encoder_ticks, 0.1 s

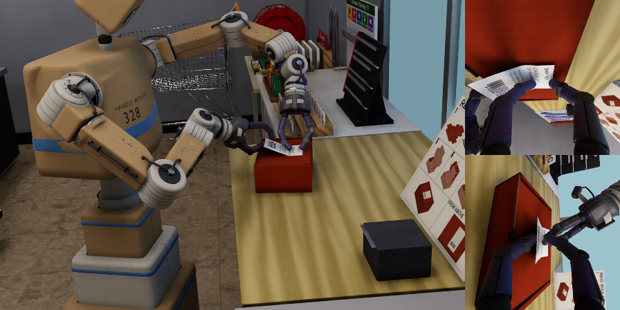R joints 51 8 -74 109 -10 -60 78, 433 120 116, 65 64 -41, 49 5 87, 14, tips 0 -16 147, 0 14 146. L joints 109 24 -117 74 -44 34 -23, 514 134 97, 5 -50 -86, 100 9 1, 21, tips 0 19 147, 0 -19 147. Torso joints 424. Base. Camera 735 -1489 669, -23 91 -34, 97 22 -7
2631,2136,1210,3287,1934,1363,2936,14,0,-16,147,0,14,146,3283,2325,715,2885,1543,2439,1791,21,0,19,147,0,-19,147,424,0,0,2048

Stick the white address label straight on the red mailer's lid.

2628,2140,1194,3315,1954,1337,2930,14,0,-16,146,0,15,146,3276,2320,711,2877,1543,2442,1789,26,0,24,149,0,-18,148,424,0,0,2048
